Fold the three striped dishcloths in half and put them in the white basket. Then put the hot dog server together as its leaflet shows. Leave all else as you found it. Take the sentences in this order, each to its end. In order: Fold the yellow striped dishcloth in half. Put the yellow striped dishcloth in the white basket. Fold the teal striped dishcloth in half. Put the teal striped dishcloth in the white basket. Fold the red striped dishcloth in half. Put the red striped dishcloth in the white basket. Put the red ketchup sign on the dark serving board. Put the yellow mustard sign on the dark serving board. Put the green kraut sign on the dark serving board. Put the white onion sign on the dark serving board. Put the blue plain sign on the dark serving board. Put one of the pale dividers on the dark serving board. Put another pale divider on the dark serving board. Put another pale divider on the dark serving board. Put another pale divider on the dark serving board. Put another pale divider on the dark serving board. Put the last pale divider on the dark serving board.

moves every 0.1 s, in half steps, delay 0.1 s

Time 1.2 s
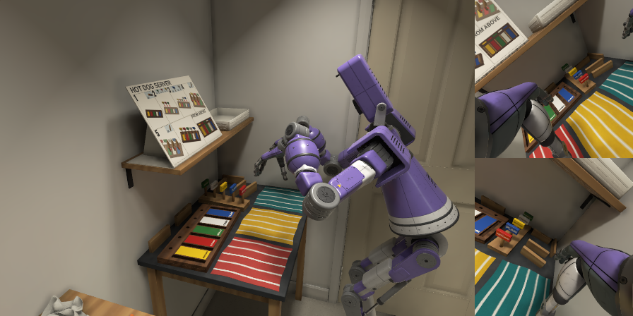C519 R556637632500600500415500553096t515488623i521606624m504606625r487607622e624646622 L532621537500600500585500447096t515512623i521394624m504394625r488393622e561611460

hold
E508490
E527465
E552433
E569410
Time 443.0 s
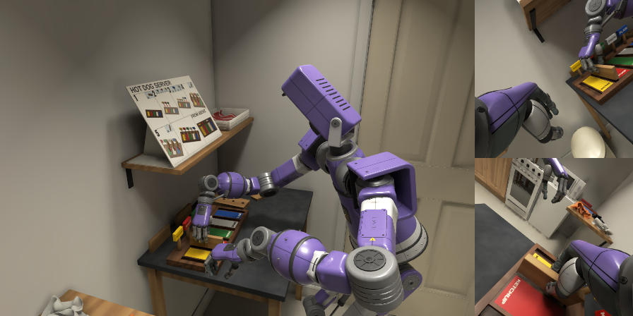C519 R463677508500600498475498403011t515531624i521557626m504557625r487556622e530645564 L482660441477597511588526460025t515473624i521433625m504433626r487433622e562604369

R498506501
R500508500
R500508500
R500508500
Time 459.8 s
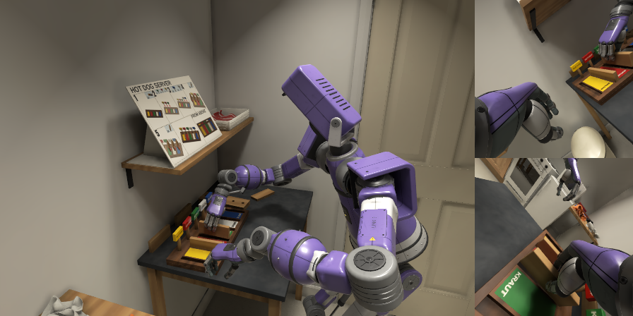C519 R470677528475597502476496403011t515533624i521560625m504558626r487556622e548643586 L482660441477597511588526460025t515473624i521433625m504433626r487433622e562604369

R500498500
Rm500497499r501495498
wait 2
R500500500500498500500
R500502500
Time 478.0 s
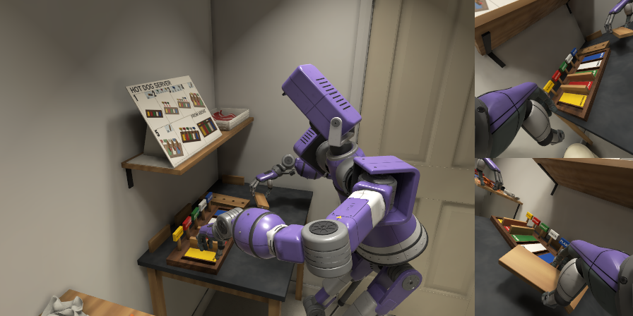C519 R523670586471594481408467478050t515513624i521578625m504577626r488576621e627641580 L475655461490599511555514418037t515479624i521427625m504427626r487426622e541595381

R482494456497476510500 L503498510498514501500
R483494453497476510500 L504496512498514501500
R483494453497476510500 L507494512500514500500
R480492450494476509500 L508494514501518502500
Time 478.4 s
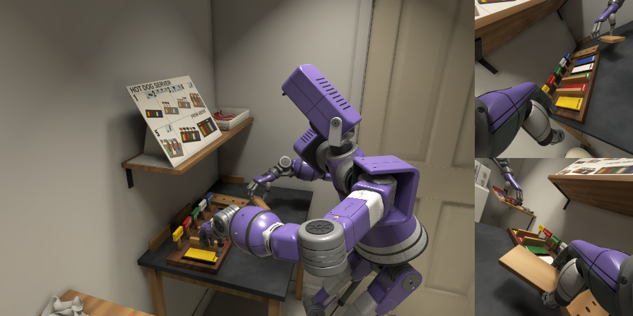C519 R519668575468591474417460462050t515513624i521578625m504577626r488576621e623643581 L476654463490599511546514413037t515479624i521427625m504427626r487426622e539596383

R478492447494478509500 L510494513501520502500
R473490443494478509500 L512490516502522503500
R472488439492476509500t500522497r500497500 L515488516504524505500
R471488437489476508500 L516488518506526505500e498508501
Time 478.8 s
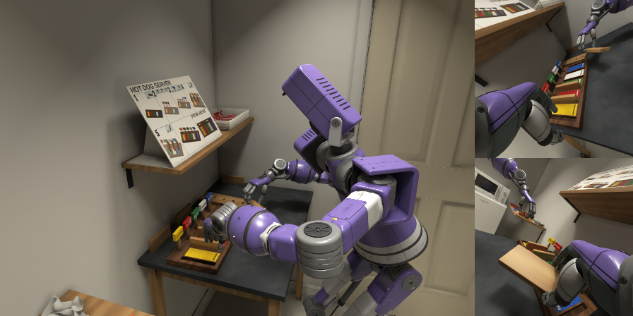C519 R513666562468587464427453451050t515513624i521578625m504577626r488576621e616646583 L479652467490598514531517406037t515479624i521427625m504427626r487426622e538598383

R470490435489478508500 L517486520508528507500
R468490434487478510500 L521486522509528508500
R468488437487476510500 L521488522510528507500
R468490437487476510500 L522488523512528506500
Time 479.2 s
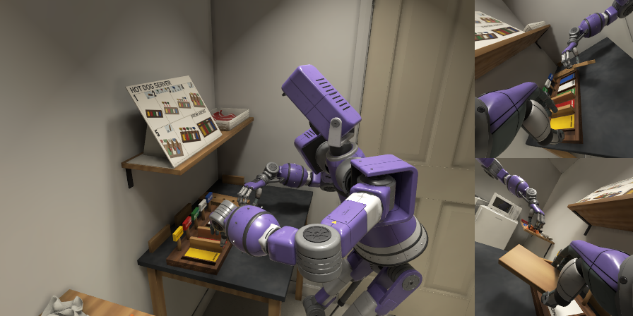C519 R506664548469581451440443443050t515513625i521578625m504577626r488576622e605651584 L483649472488597523509524403037t515479624i521427625m504427626r487426622e538601384

R469492438487478510500 L523490525512526506500
R472494439488478511500 L525492527514524505500
R473494440488476511500 L526492528515520504500
R475496446490476510500 L526496528514516502500
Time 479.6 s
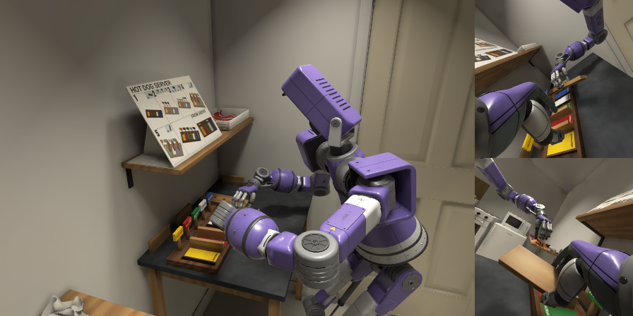C519 R500662534473574439455434439050t515513625i521578625m504577626r488576622e593656582 L488646478489593534491533406037t515479624i521427625m504427626r487426622e538606385

R476498448490476510500 L527500530516514501500
R479500451490478510500 L528504531517512500500e500524507
R478500454490478510500 L532508536519512499500
R481502457491478512500 L534510539522512499500
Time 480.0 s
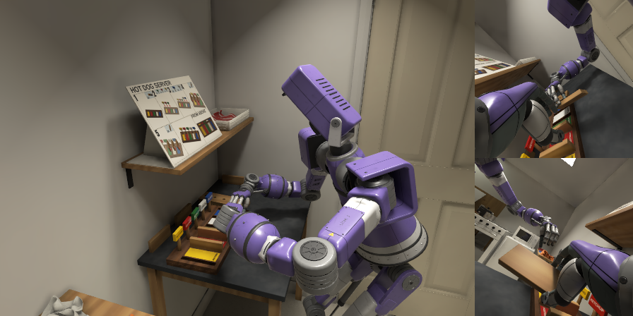C519 R496662524479568430469428438050t515513625i521578625m504577626r488576622e584659579 L494647484492589545483543411037t515479624i521427625m504427626r487426622e538610386

R483502460493478510500 L537512543522512499500
R487500465492480509500 L533512538522508499500
R489500471493484508500 L529512533519506499500
R492500479496488505500 L522510523514504499500
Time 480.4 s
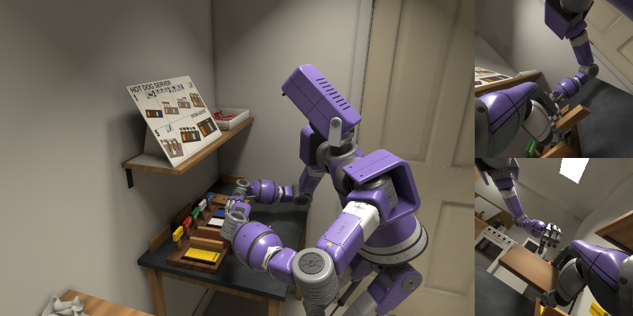C519 R493662515485563423485422439050t515513625i521578625m504577626r488576622e573661574 L501649493497581559477557421037t515479624i521427625m504427626r487426622e539620389

R495500486498492504500 L515508516509504498500
L507504510504502499500
Rt501522496r500496499
R500500500500500500500
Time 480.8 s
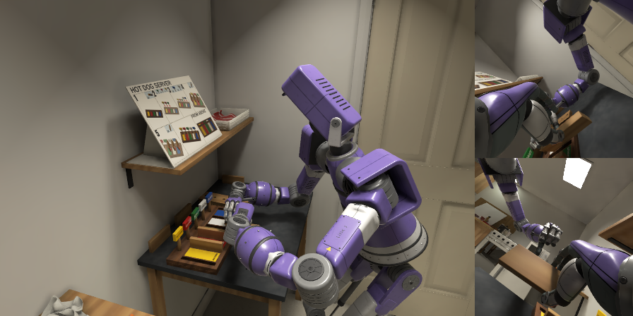C519 R492662513488561422490421440050t515513624i521578625m504577626r487576622e569662571 L504650497499577563476561425037t515479624i521427625m504427626r487426622e540625391

hold
hold
L500502500
L500506503
L502508506
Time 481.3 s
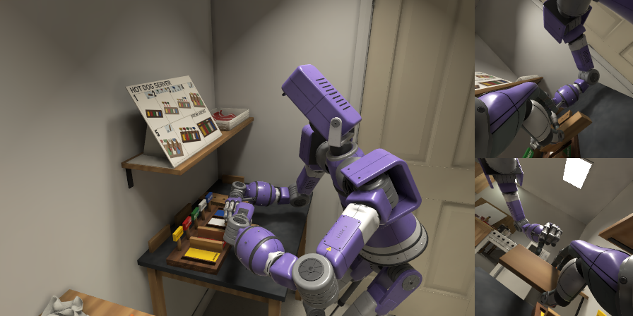C519 R492662513488561422490421440050t516513624i521578625m504577626r487576621e568662571 L504650497499577563476561425037t515479624i521427625m504427626r487426622e540625391

L500508507
L500510507e494496505
L502510506497500500500e494496505
L502508506e496500505
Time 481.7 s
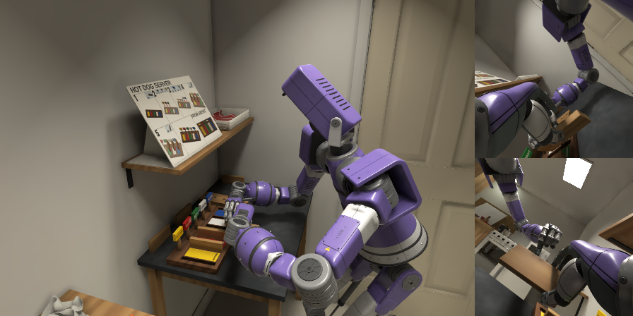C519 R492662513488561422490421440050t516513624i521578625m504577626r487575621e569662571 L504652498499577563476561425037t515479624i521427625m504427626r487426622e539625392

L503508508e496504505
L500510507e496504505
L500508507
L502508506
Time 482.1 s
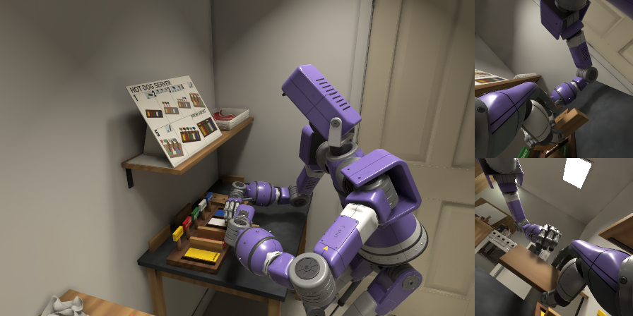C519 R492662513488561422490421440050t516513624i521578625m504577626r487575621e569662571 L504654500499578562476560424037t515479624i521427625m504427626r487426622e539626393

L502510506
L502508506
L502508506
L502510506
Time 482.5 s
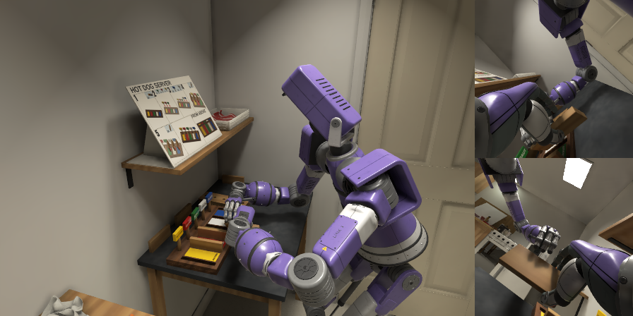C519 R492662513488561422490421440050t516513624i521578625m504577626r487575621e569662571 L505656501499578563476560424037t515479624i521427625m504427626r487426622e539627394

L500510507
L502510509
L503510508
L502510506
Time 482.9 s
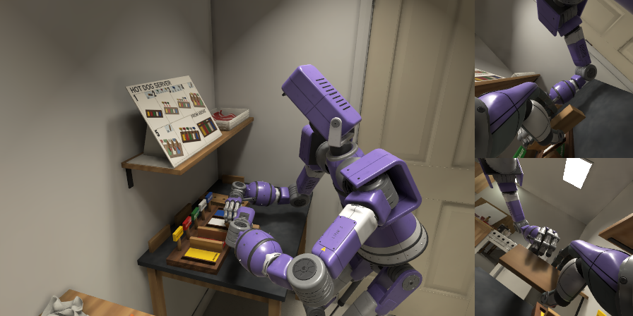C519 R492662513488561422490421440050t516513624i521578625m504577626r487575621e569662571 L505658503499578563476560424037t515479624i521427625m504427626r487426622e538629395

L502508506
Rt499521497i499492499 L502508506
L502508506
L501506504
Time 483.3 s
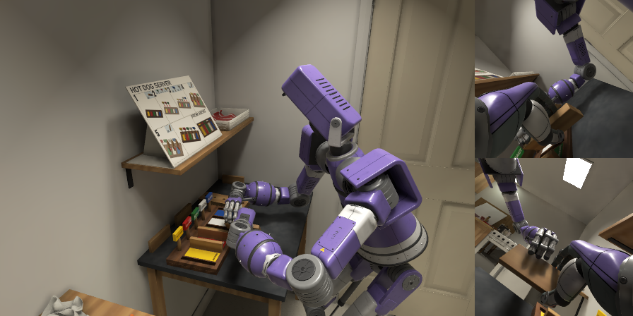C519 R492662513488561422490421440050t516513624i521578625m504577626r487575621e569662571 L506660504499578563476560424037t515479624i521427625m504427626r487426622e538630396

L502504503
L501502502
hold
hold
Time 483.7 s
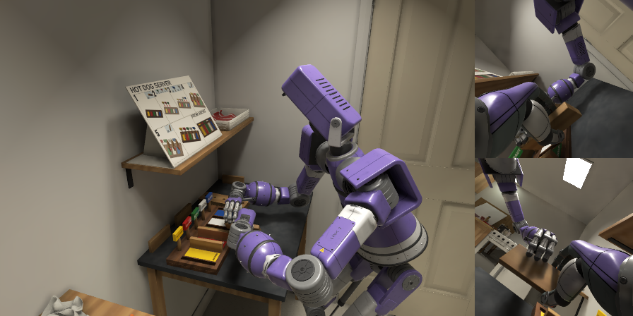C519 R492662513488561422490421440050t516513624i521578625m504577626r487575621e569662571 L506661505499578563476560424037t515479624i521427625m504427626r487426622e538630397

Lt500498500i500501500m500502500r500501500
Lt500494500i500505500m500506500r500505500
hold
Lt500495500i500505500m500506500r500505500
Lt500496500i500505500m500506500r500505500
Lt500496500i500505500m500506500r500505500
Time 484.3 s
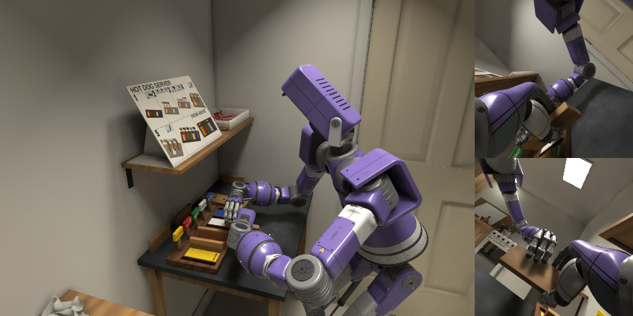C519 R492662513488561422490421440050t516513624i521578625m504577626r487575621e569662571 L506661505499578563476560424024t515473624i521433625m504434626r487432622e538630397

Lt500496500i500505500m500506500r500505500
Lt500496500i500505500m500506500r500505500
Lt500496500i500505500m500506500r500505500
Lt500501500i500505500m500501499r500506500
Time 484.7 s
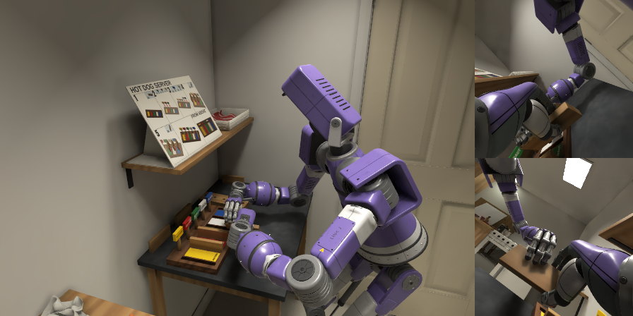C519 R492662513488561422490421440050t516513624i521578625m504577626r487575621e569662571 L506661505499578563476560424014t515469625i521440626m503441627r487440622e538630397

Li500506500r500506500
Lt501492498i500503499m501504498r500501499
Lt502483495i499504497m501506498r501503499
Lt502476492i499507496m500507498
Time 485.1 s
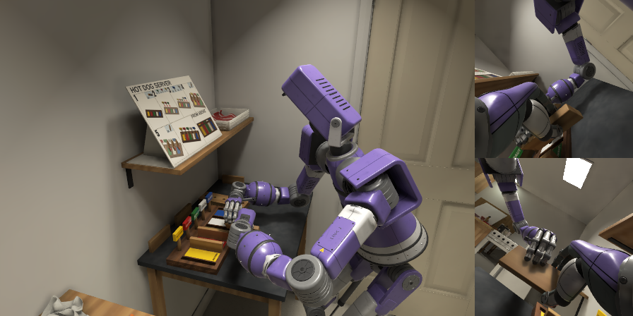C519 R492662513488561422490421440050t516513624i520578625m504577626r487575621e568662571 L506661505499578563476560424012t515469625i521442625m504442625r487442622e538630397

Lt502479493i499509496
Lm500508497r500504498
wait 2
Rt499514498i500495499m501494499r500498500
Rt500503500i500499500m500499500r500499500
Rt500499500i500501500m500501500r500501500
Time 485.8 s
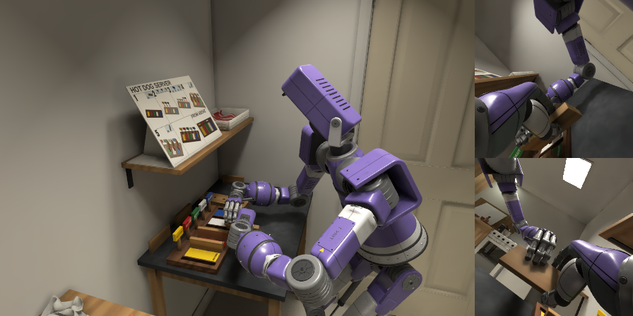C519 R492662513488561422490421440051t516512624i520579625m504577626r487576622e568662571 L506661505499578563475560424011t515468624i521442625m503442626r487442622e538630397

Rt500499500i500501500m500501500r500501500
Rt500499500i500502500m500502500r500502500
Rt500498500i500503500m500503500r500503500 Lt501480493i500509497r500501500
Rt500495500i500507500m500509500r500510500
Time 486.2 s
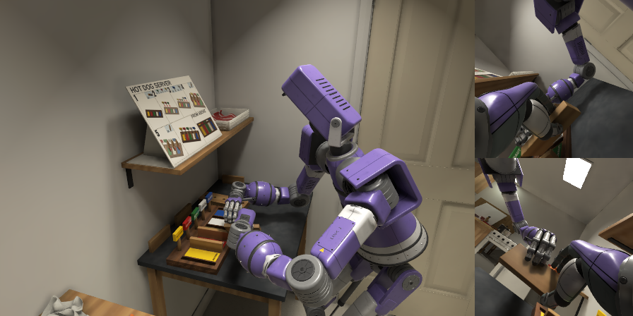C519 R492662513488561422490421440056t516510625i521581625m504579626r487578621e568662571 L506661505499578562476560424010t517468624i521441625m503443625r487444621e538630397

Rt500494499i500507500m500510499r500511500 Lt499481494i500510497
Rt499496500i500505500m500507499
hold
hold
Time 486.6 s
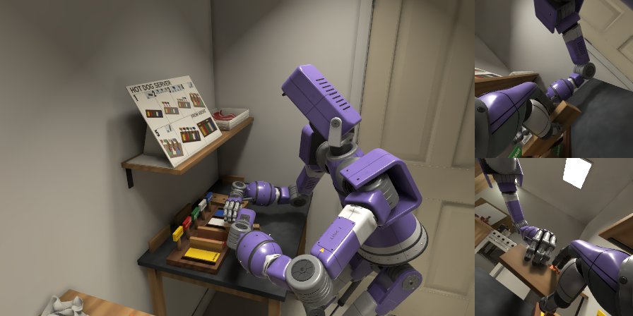C519 R492662513488561422490421440069t515505624i521588625m504589625r487589621e568662571 L506661505499578562476560424010t517468624i521441626m503443626r487443621e538630397

Rt500501500
hold
Lt498481493r501501500
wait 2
R500496507
R501490514
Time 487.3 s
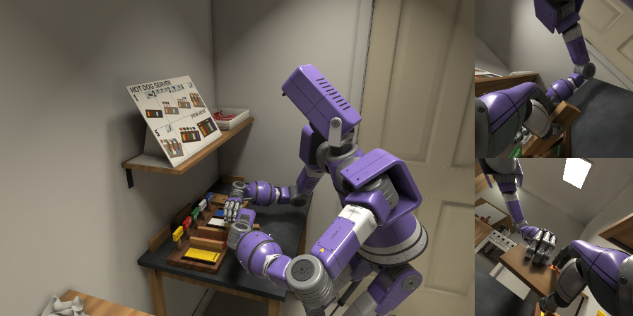C519 R492662513488561422490421440069t515505624i521588625m504589625r487589621e569662572 L506661505499578562476560424010t516467624i521441626m503443626r488443622e538630397

R499484523
R501478529 Lt497482494m501508496r500502499
R501474532 L498500497
R502476533 L497500492
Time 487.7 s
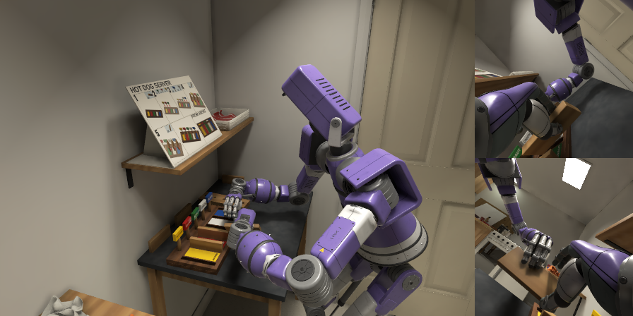C519 R492658518488561422490421440069t515505624i521588625m504589625r487589621e568660575 L506661505499578563476560424010t516468624i521441626m504443626r488444622e538630397

R507484530502502499500 L493500488497500502500
R513494525505506496500 L489498486492502503500
R515500521508510494500 L485496484489502506500
R514502522510514493500 L480496480486502511500
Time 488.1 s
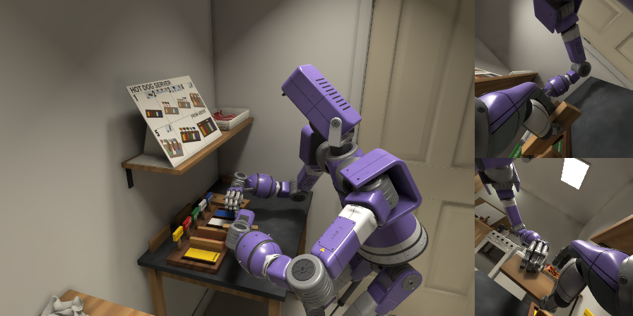C519 R494655524486563424487423438069t515505624i521588625m504589625r487589621e572658579 L504661502498580560474557422011t516468625i521442625m504443625r488444622e537628396

R513502520511516492500 L477498475482504513500
R513502518513518490500 L473496473480504513500e481454494
R513502518514516489500 L473498473477504512500
R513502518514514492500 L471496474477502512500
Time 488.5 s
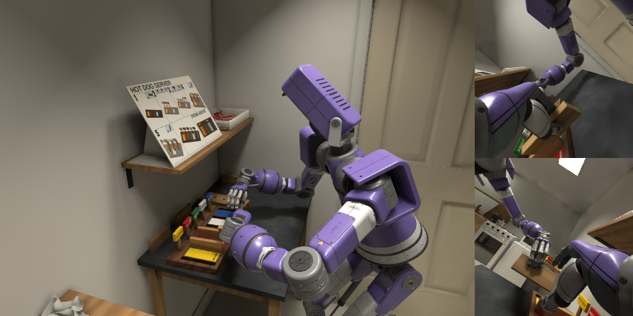C519 R496656528482570431475429434069t515505624i521588625m504589625r487589621e578657582 L499661497493586550468546417011t516468625i521442625m504443625r488444622e535622395

R512502516512510493500 L472498479480502510500
R511502514512506496500 L470498483482502509500
R508502514510504497500 L468502484480500507500
R506504515510504497500 L463504487479500508500
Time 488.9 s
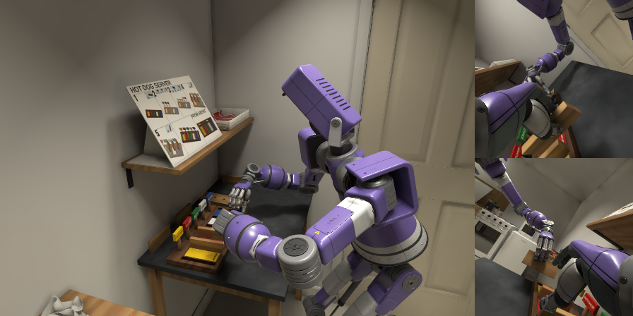C519 R499657533481578440466438429069t515505624i521588625m504589625r487589621e584653587 L492661491486593535464528411011t516468625i521442625m504443625r488444622e530613396

R506504515510502497500 L460506490479500508500
R506504515509502498500 L457510489479500505500
R505504514509502498500 L456512491482500506500e475476531
R504504512509502498500 L456512495482500506500t497481494m501509496r500501500
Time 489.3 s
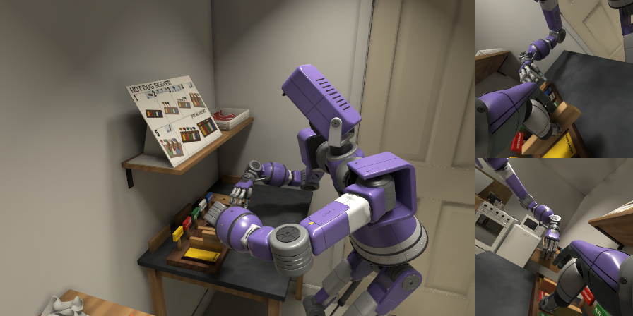C519 R500658536481582447464444426069t515505624i521588625m504589625r487589621e586650590 L483663488482596520463512408011t516468625i521442625m504443625r488444622e525608402

R502502513509502498500 L456514498486500505500
R504504515509502498500 L457516499488500504500
R505504514509502498500 L463518500
R507504512509502498500 L466518501
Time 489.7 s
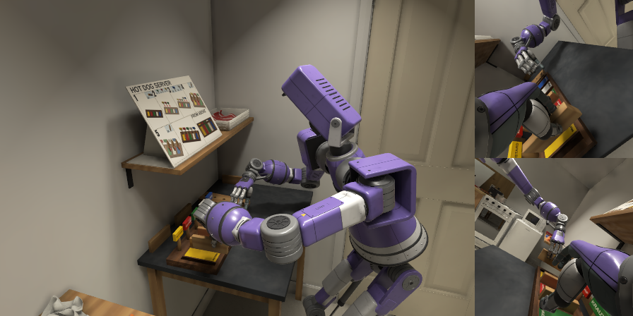C519 R501659539481586453462449423069t515505624i521588625m504589625r487589621e587648592 L473666487478597510462501407011t515468625i521442625m504443626r488443622e521608410

R506504511507500500500 L467524502
R504504509507500500500 L468526504
R504504509507502500500 L472528506
R503502508506502501500 L478524507
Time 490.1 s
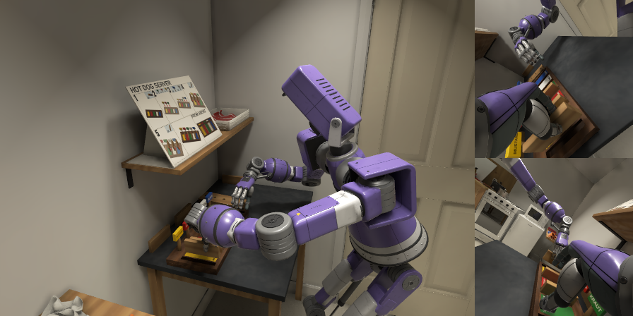C519 R502660542481589458461454420069t515505624i521588625m504589625r487589621e588647593 L466672488479597510462501407011t515468625i521442625m504443626r488443622e519612417

R502502506 L485518504
R501502504503500500500 L490510503
L494504502
hold
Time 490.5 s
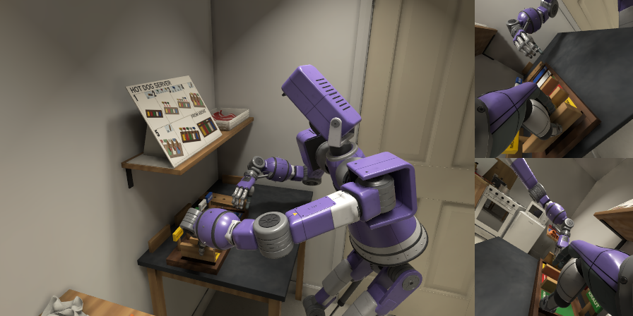C519 R503660543480590461461456419069t515505624i521588625m504589625r487589621e589646594 L463675489478597510462501407011t515468625i521442625m504443626r488443622e519613421

hold
hold
L502502499498498501500
L502502499500498503500
L502504499498498504500
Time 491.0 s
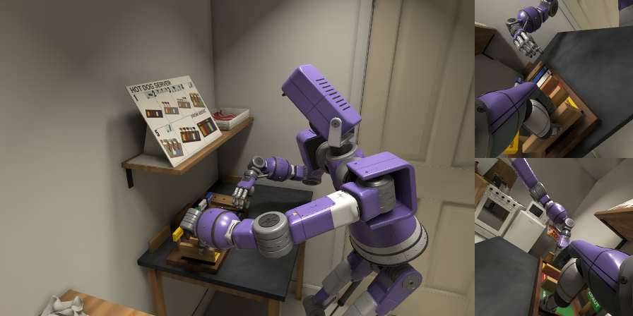C519 R503660543480590461461456419069t515505624i521588625m504589625r487589621e589646594 L463676488478597509463501407011t515468625i521442625m504443626r488443622e519613420

L502506499498498504500t498481493i499508497m500509495r500502499
L502506499498496504500
L502506499
L500506500500498503500
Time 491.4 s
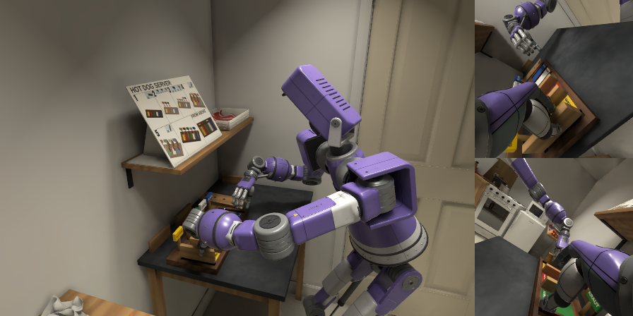C519 R503660543480590461461456419069t515505624i521588625m504589625r487589621e589646594 L463677488475596508465498406011t515468625i521442625m504443625r487443622e520613419

L500506500
L500506500498500501500
L500508500e498494504
L501508502
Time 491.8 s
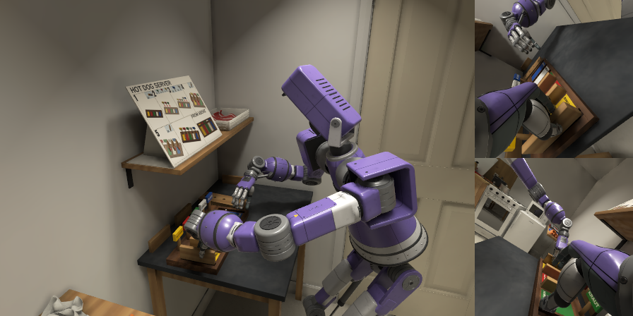C519 R503660543480590461461456419069t515505624i521588625m504589625r487589621e589646594 L463678488474596507466497406011t515468625i521442625m504443625r487443622e520614419

L500506500
L502506499
L500506500
L500508500
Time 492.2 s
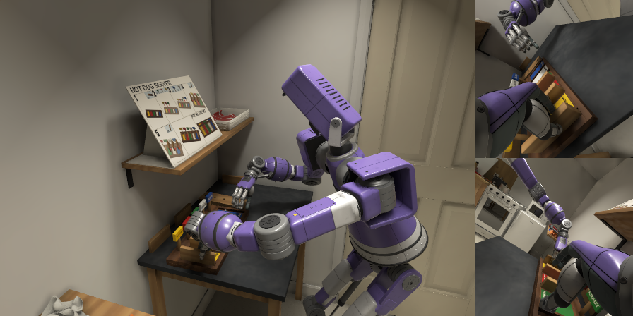C519 R503660543480590461461456419069t515505624i521588625m504589625r487589621e589646594 L463680488474596507465497406011t515468625i521442625m504443625r487443622e520614419

L500506500
L500506500
L500506500
L500508500
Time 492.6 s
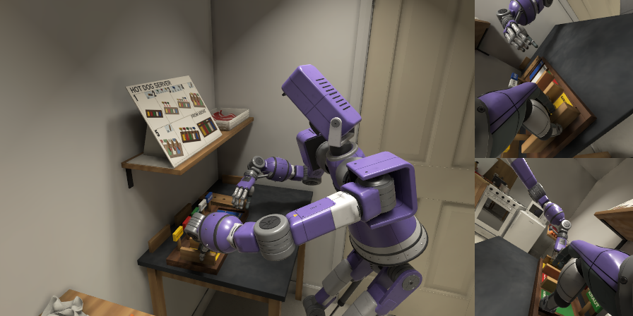C519 R503660543480590461461456419069t515505624i521588625m504589625r487589621e589646594 L463681488474596507465497406011t515468625i521442625m504443625r487443622e520615420

L500506500
L500506500
L500508500
R500500500
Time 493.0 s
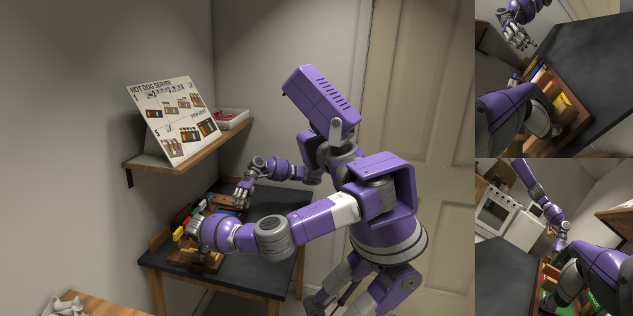C519 R503660543480590461461456419069t515505624i521588625m504589625r487589621e589646594 L463682488473596507466497406010t514468624i521442625m504443625r487443622e520615420

L500500500
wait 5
Lt499489497i500504499m501505498r500501500
Lt500499500i500501500m500501500r500501500
Lt500501500i500499500m500499500r500499500
Lt500501500i500498500m500498500r500498500
Lt500501500i500498500m500498500r500497500
